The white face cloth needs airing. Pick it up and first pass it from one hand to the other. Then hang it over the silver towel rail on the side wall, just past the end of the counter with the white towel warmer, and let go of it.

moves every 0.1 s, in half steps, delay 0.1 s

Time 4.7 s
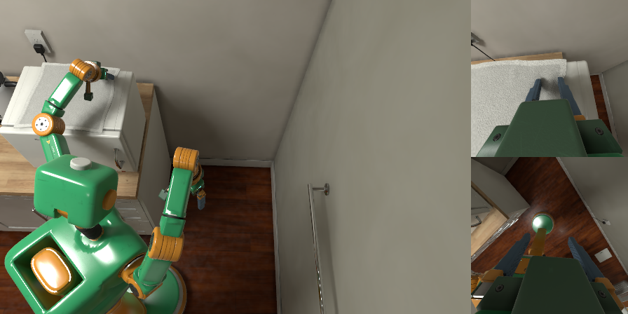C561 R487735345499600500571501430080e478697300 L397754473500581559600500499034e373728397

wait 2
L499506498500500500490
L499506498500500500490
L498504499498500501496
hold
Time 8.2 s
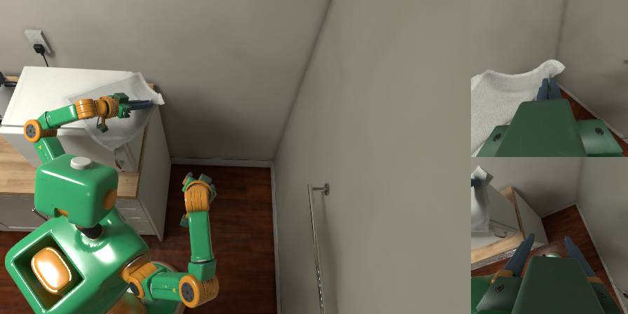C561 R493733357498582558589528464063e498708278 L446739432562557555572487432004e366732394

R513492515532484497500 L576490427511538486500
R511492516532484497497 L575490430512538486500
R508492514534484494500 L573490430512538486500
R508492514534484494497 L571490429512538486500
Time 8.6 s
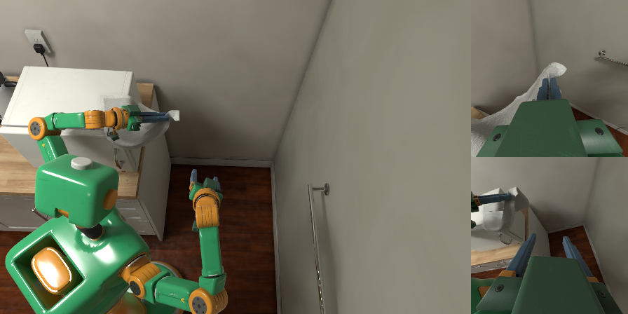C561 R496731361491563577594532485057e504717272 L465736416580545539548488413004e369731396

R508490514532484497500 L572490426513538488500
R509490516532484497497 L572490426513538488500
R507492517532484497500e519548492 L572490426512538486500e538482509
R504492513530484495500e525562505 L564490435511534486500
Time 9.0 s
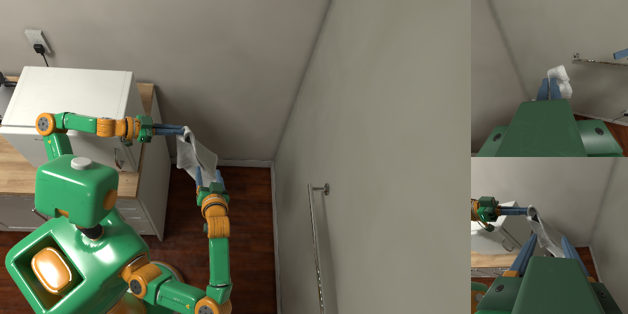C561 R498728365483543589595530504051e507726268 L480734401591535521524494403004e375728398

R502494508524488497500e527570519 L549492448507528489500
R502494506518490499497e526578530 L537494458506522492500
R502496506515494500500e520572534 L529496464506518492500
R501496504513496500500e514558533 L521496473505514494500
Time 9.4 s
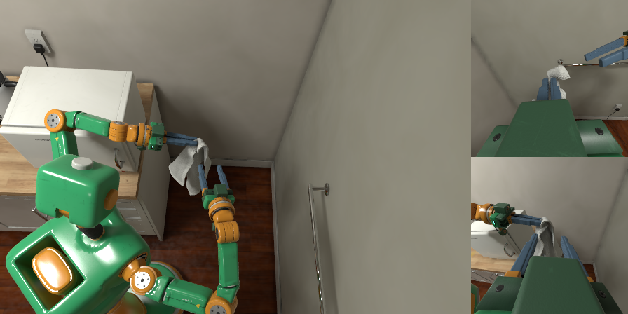C561 R499727367476530592595526516048e512739271 L489733392596529507508498400004e382725399

R501496502509498502500e507540523 L511498482503508497500e511500503
L503498491501504498500e507498502
R498498499502500499500
hold
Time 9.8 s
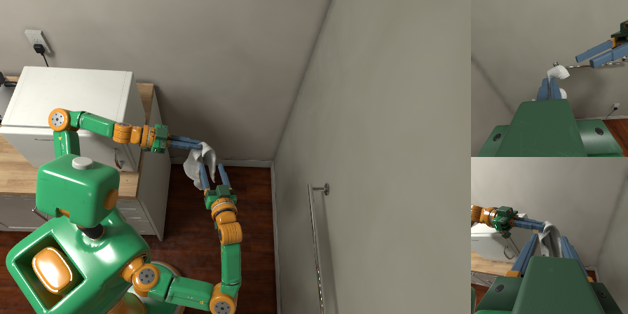C561 R500727368475524594595525519048e514748275 L493733388597526501501500400004e385725400

hold
hold
hold
R495500497 L496500501
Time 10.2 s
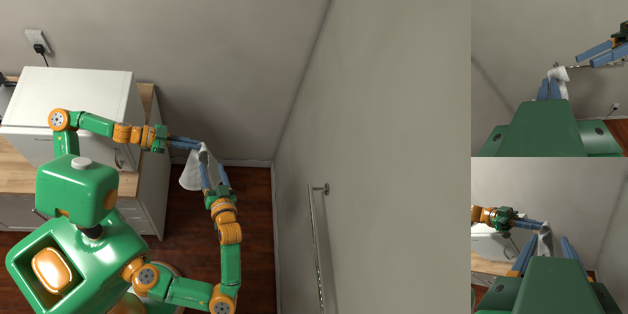C561 R500727368475524594595525519048e514748275 L493733388597526501501499400004e385725400

hold
L496500499
hold
hold
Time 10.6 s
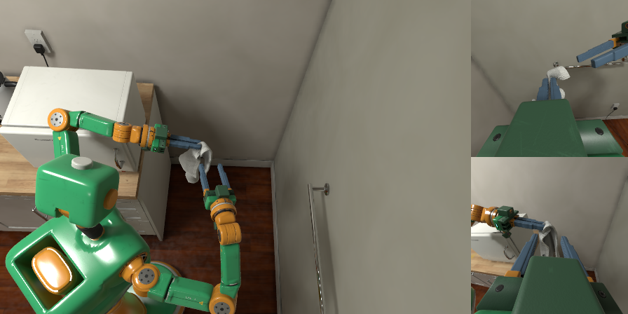C561 R500727368475524594595525519048e514748275 L493733389597526501501499400004e385725400

hold
E498499
E482495
E452486
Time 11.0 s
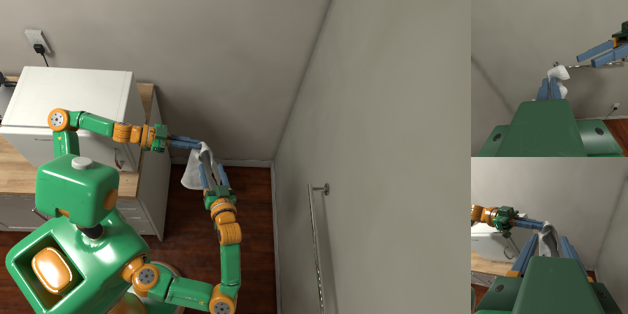C561 R500727368475524594595525519048e514748275 L493733389597526501501499400004e385725400

E418476
E390468
E376464
E381465
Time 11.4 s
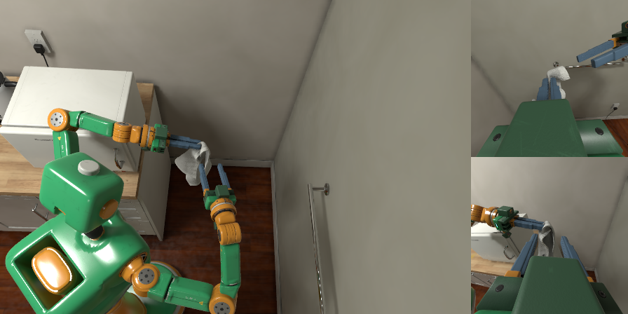C561 R500727368475524594595525519048e514748275 L493733389597526501501499400004e385725400

E404472
E440482
hold
hold
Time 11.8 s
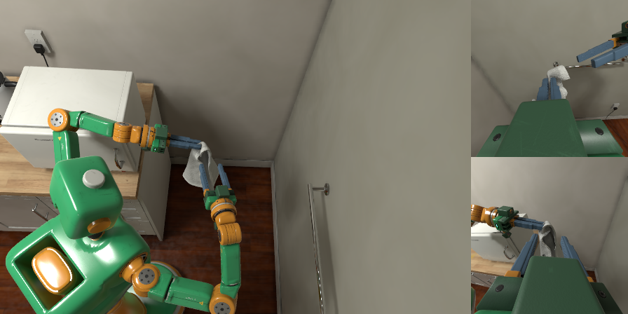C561 R500727368475524594595525519048e514748275 L493733389597526501501500400004e385725400

hold
hold
hold
hold
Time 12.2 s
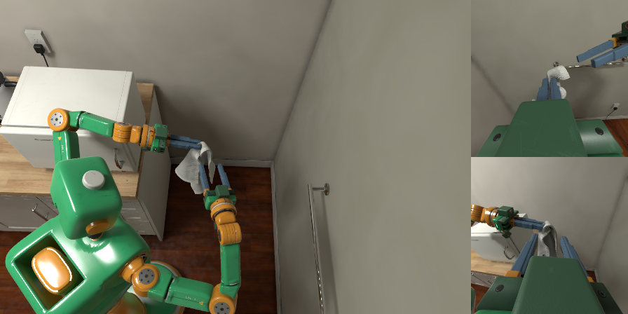C561 R500727368475524594595525519048e514748275 L493733389597526501501499400004e385725400

hold
hold
hold
hold
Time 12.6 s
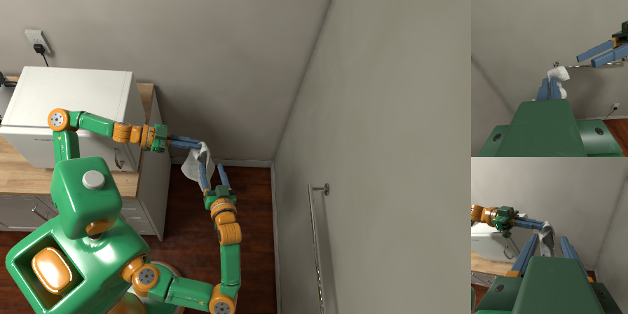C561 R500727368475524594595525519048e514748275 L493733389597526501501499400004e385725400

hold
hold
hold
hold
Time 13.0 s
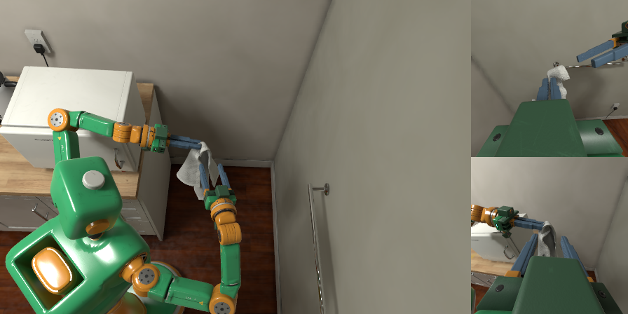C561 R500727368475524594595525519048e514748275 L493733389597526501501499400004e385725400

hold
hold
hold
hold
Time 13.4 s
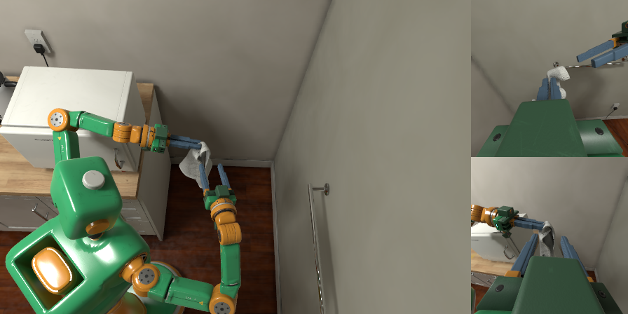C561 R500727368475524594595525519048e514748275 L493733389597526501501499400004e385725400

hold
hold
hold
hold
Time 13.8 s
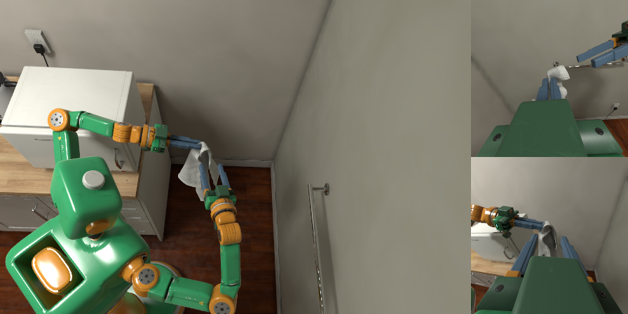C561 R500727368475524594595525519048e514748275 L493733389597526501501499400004e385725400

hold
hold
hold
hold
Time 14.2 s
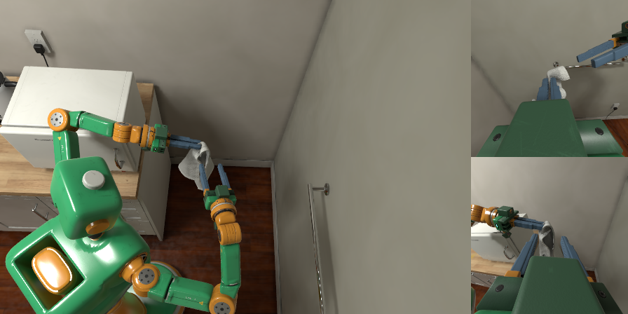C561 R500727368475524594595525519048e514748275 L493733389597526501501499400004e385725400

hold
hold
hold
hold
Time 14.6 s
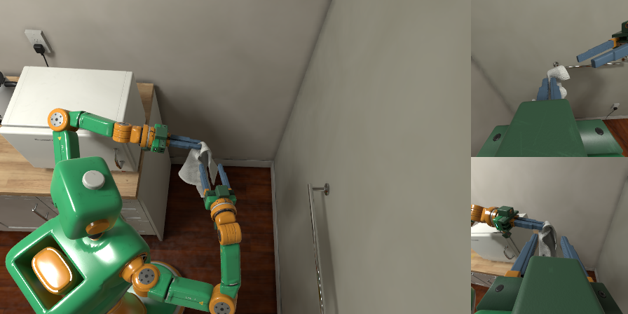C561 R500727368475524594595525519048e514748275 L493733389597526501501499400004e385725400

hold
hold
hold
hold
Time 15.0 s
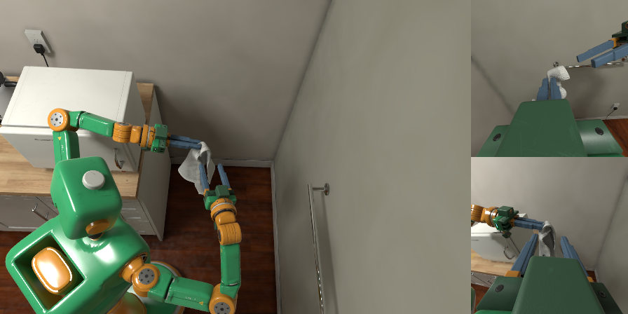C561 R500727368475524594595525519048e514748275 L493733389597526501501499400004e385725400

hold
hold
hold
hold
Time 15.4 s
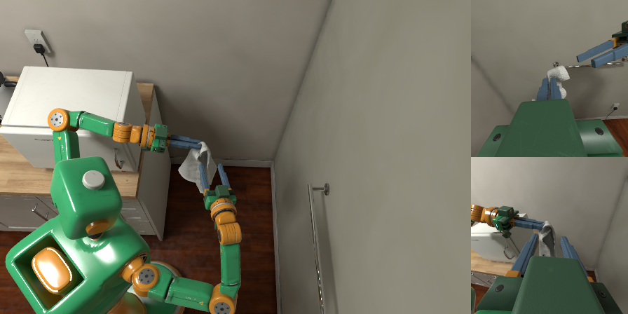C561 R500727368475524594595525519048e514748275 L493733389597526501501499400004e385725400

hold
hold
hold
hold
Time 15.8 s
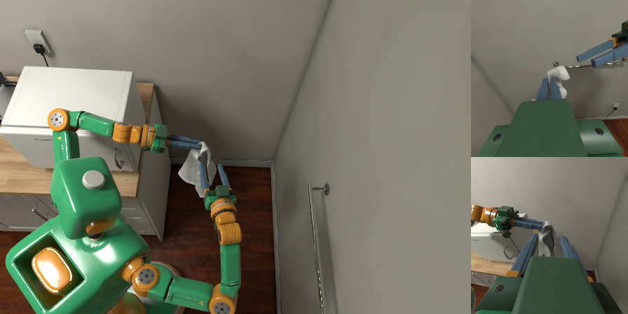C561 R500727368475524594595525519048e514748275 L493733389597526501501499400004e385725400

hold
hold
hold
hold
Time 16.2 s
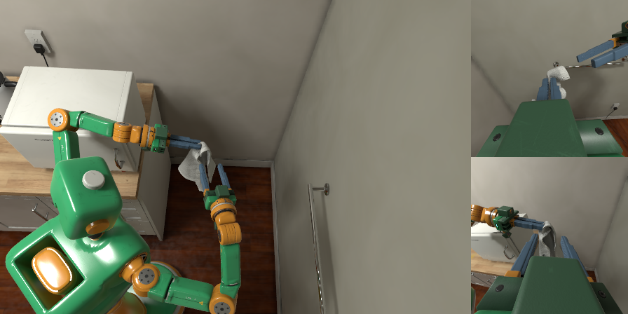C561 R500727368475524594595525519048e514748275 L493733389597526501501499400004e385725400

hold
hold
hold
hold
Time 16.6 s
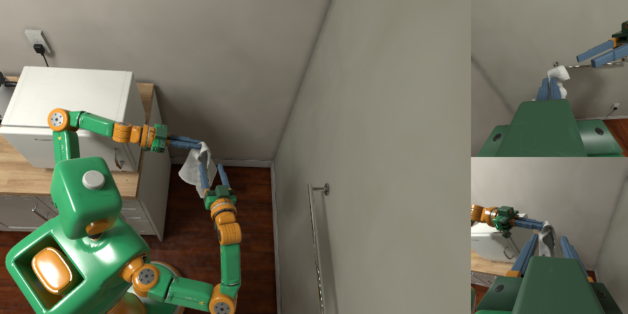C561 R500727368475524594595525519048e514748275 L493733389597526501501499400004e385725400

hold
R493502508
R490506517
R484510535
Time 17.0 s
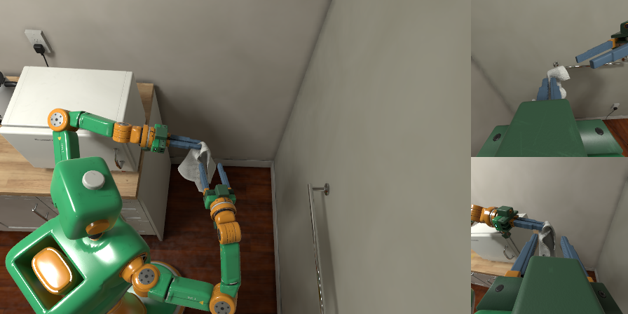C561 R500727368475524594595525519048e514748275 L493733389597526501501500400004e385725400

R480512546
R476516553
R477516551
R482512538
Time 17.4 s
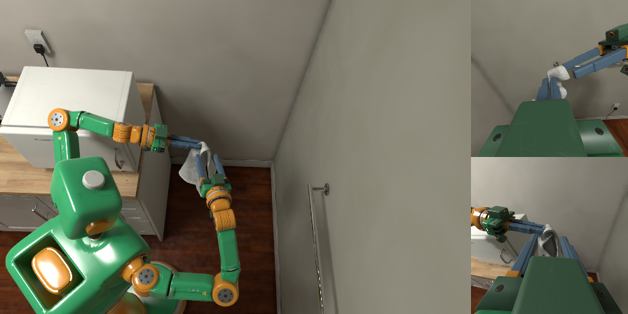C561 R497729378474524594595525519048e515748283 L493733389597526501501500400004e385725400

R489506523
R492502509
hold
hold
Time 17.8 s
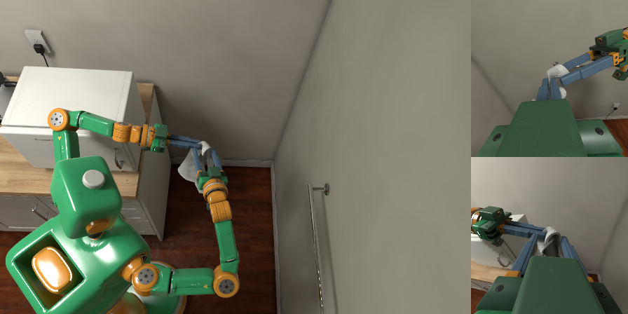C561 R494731384475524594595525519048e515749288 L493733389597526501501499400004e385725400

R499500497500500500460
R499500497500500500460
R498500499500500500462
hold
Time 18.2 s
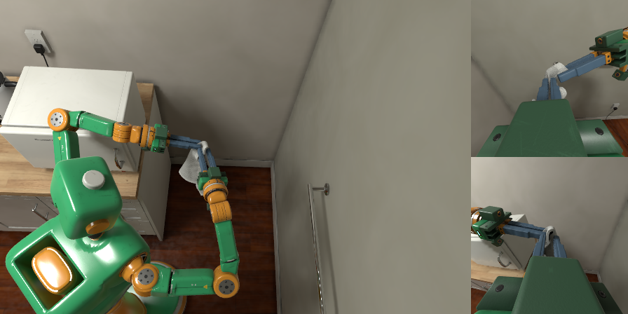C561 R494731384475524594595525519006e515749288 L493733389597526501501499400004e385725400

hold
hold
hold
hold
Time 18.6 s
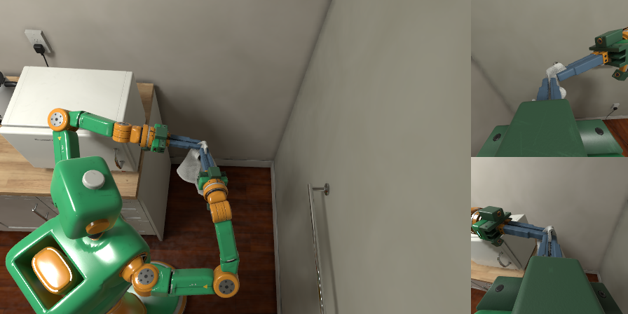C561 R494731384475524594595525519004e515749288 L493733389597526501501499400004e385725400

hold
hold
hold
hold
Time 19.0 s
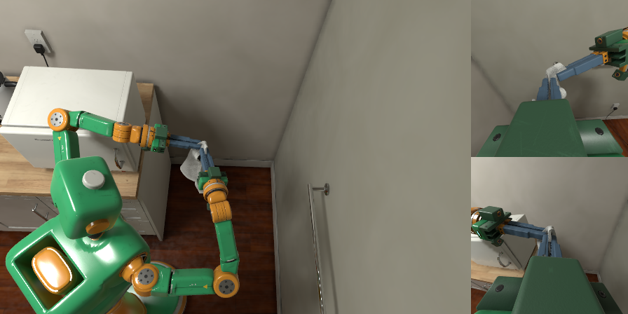C561 R494731384475524594595525519004e515749288 L493733389597526501501499400004e385725400

hold
hold
hold
hold
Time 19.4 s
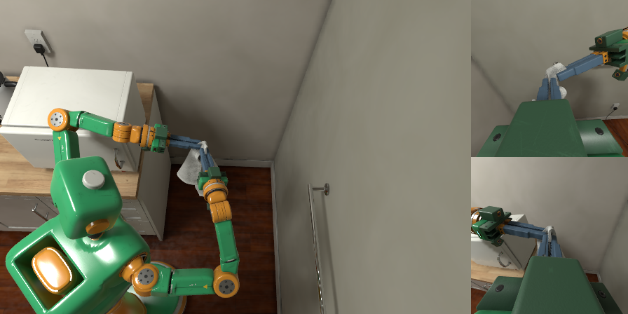C561 R494731384475524594595525519004e515749288 L493733389597526501501499400004e385725400

hold
hold
hold
hold
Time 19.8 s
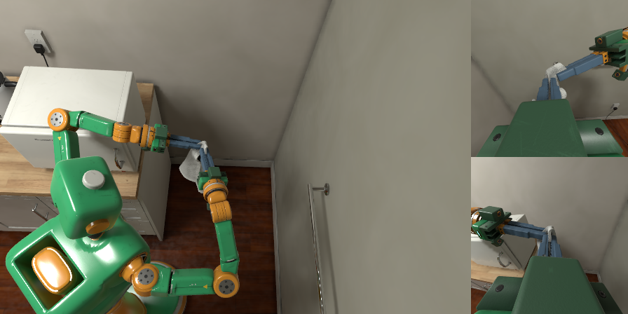C561 R494731384475524594595525519004e515749288 L493733389597526501501499400004e385725400

hold
hold
hold
hold
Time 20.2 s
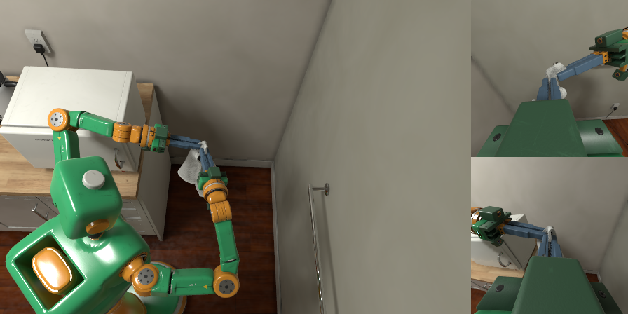C561 R494731384475524594595525519004e515749288 L493733389597526501501499400004e385725400

hold
hold
hold
hold
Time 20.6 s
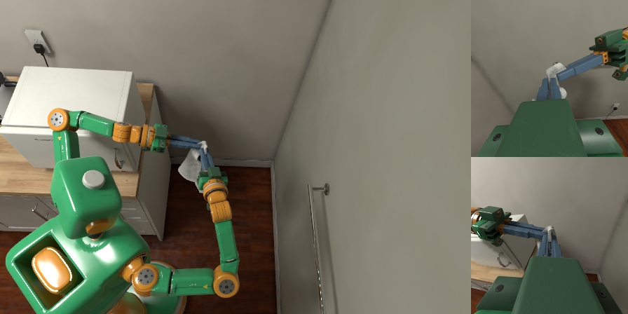C561 R494731384475524594595525519004e515749288 L493733389597526501501499400004e385725400

hold
hold
hold
hold
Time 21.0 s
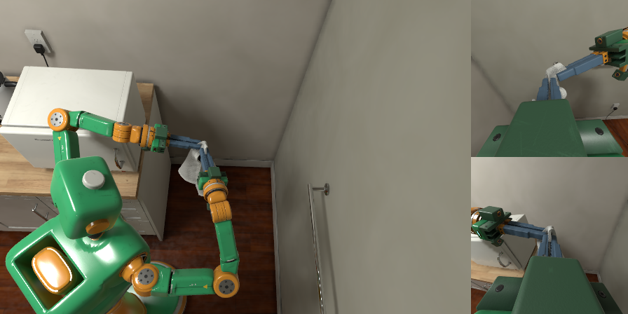C561 R494731384475524594595525519004e515749288 L493733389597526501501499400004e385725400

hold
hold
hold
hold
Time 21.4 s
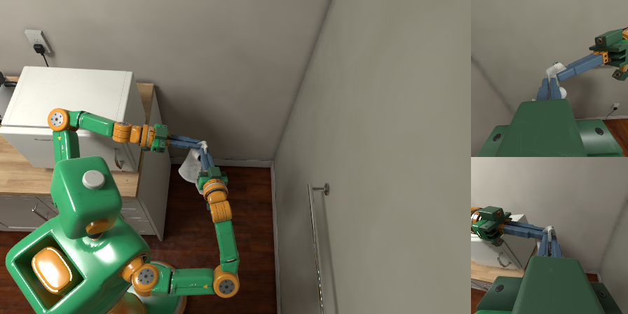C561 R494731384475524594595525519004e515749288 L493733389597526501501499400004e385725400

hold
hold
hold
hold
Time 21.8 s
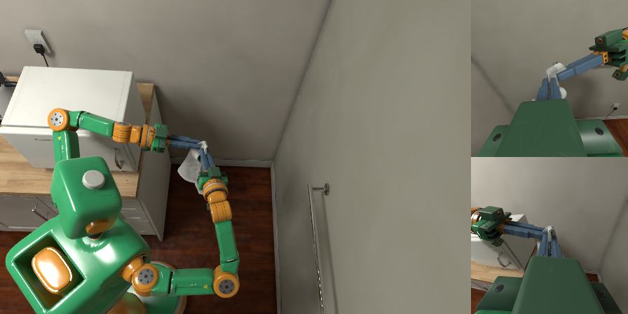C561 R494731384475524594595525519004e515749288 L493733389597526501501499400004e385725400

hold
hold
hold
hold
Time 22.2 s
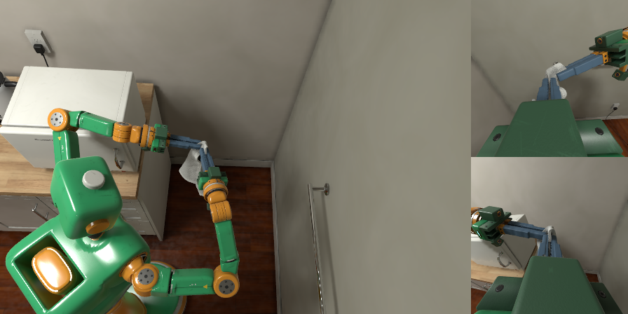C561 R494731384475524594595525519004e515749288 L493733389597526501501499400004e385725400

hold
hold
hold
hold
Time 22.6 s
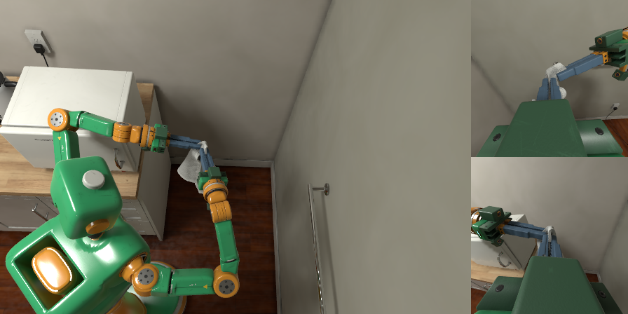C561 R494731384475524594595525519004e515749288 L493733389597526501501499400004e385725400

hold
hold
hold
hold
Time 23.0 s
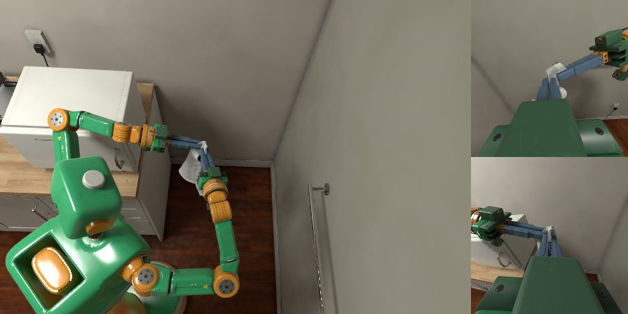C561 R494731384475524594595525519004e515749288 L493733389597526501501499400004e385725400

L498500496502500501511
hold
hold
hold
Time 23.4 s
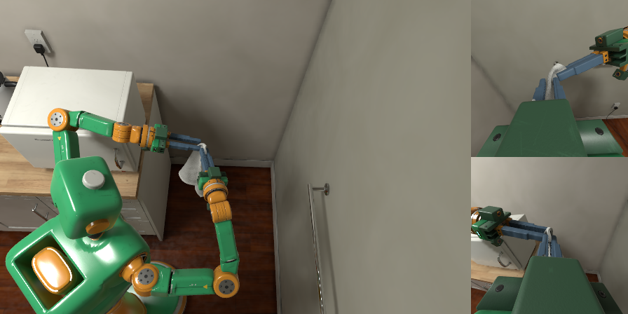C561 R494731384474524594595525519004e515749288 L493733389596526501501500400015e385725400

L495498497
L483496497
R502498497 L467490497500502500517
R507494492501504498500 L447480499
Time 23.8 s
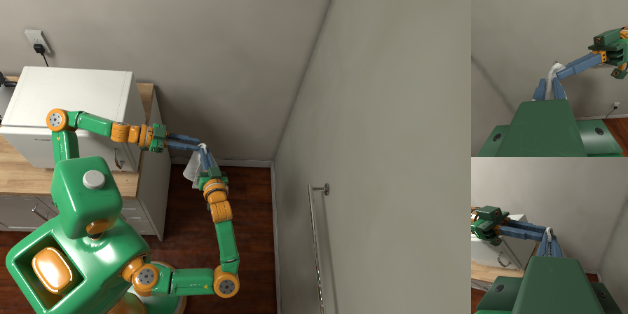C561 R494731384474524594595525519004e515749288 L491733389596526501501500400015e384725400

R516486484503512499500 L438476499500500500518
R530476473505520499500 L445476495
R546468465508526498500 L459480495
R560462456508532498500
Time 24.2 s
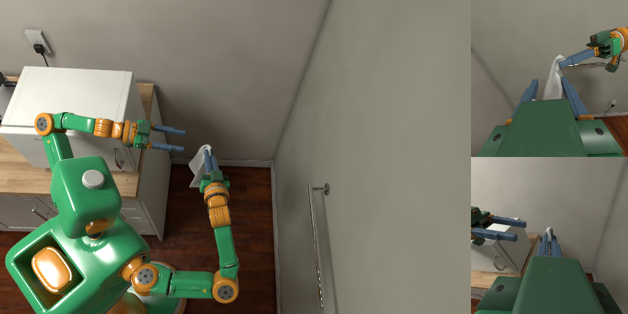C561 R498729381482523596596524513004e515748285 L480728389597526501501500400048e374728398

R567460453508536498500 L498498496
R568460452508536498500
R569458450509536496500 L498500499
R566456451509536496500
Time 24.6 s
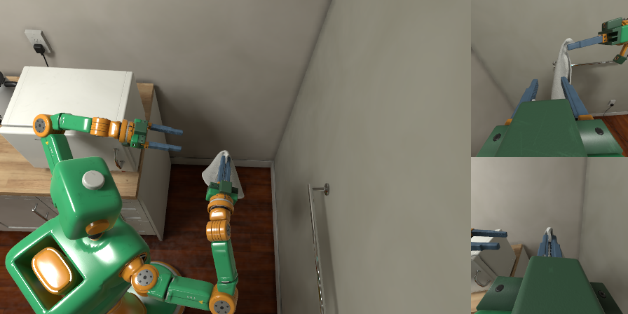C561 R511721372505517598597523491004e514745276 L478727388596526501501500400048e373729397

R564456450511538497500
R564456450511538497500
R565458448508538498500
R565460448508538498500
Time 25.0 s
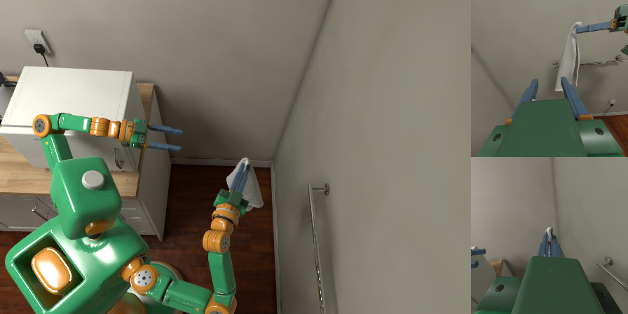C561 R527710360534509594591523465004e512743270 L478727388597526501501500400048e373729397

R565458448508538498500
R565458448509538496500
R564458447509538496500
R565458445509538496500
